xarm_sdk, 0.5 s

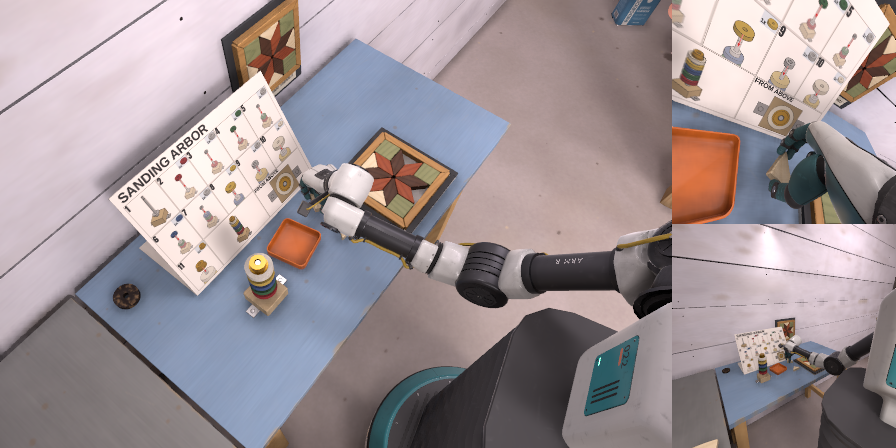R 625 -279 45, 1 -1 -100, 87 -49 1, 37, tips 15 20 124, 24 72 125, 6 73 125, -10 40 62, -22 39 57. Base. Camera 345 264 1051, 18 -44 -88, -90 -43 3
arm.set_servo_cartesian([625.1, -279.2, 44.8, 179.5, 0.1, 60.5])
arm.set_gripper_position(329)
arm.move_thumb(15.2, 20.3, 124.1)
arm.move_index(24.1, 71.9, 125.4)
arm.move_middle(6.1, 72.9, 124.9)
arm.move_ring(-10.0, 40.2, 62.4)
arm.move_little(-21.6, 39.5, 56.6)
base.move(0.0, 0.0, 0.0)

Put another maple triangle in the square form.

arm.set_servo_cartesian([571.8, -365.6, 73.9, 179.7, 0.3, 57.0])
arm.set_gripper_position(303)
arm.move_thumb(15.2, 22.3, 123.9)
arm.move_index(23.8, 71.6, 124.5)
arm.move_middle(6.1, 71.9, 124.6)
arm.move_ring(-10.0, 40.4, 62.2)
arm.move_little(-21.3, 39.4, 56.6)
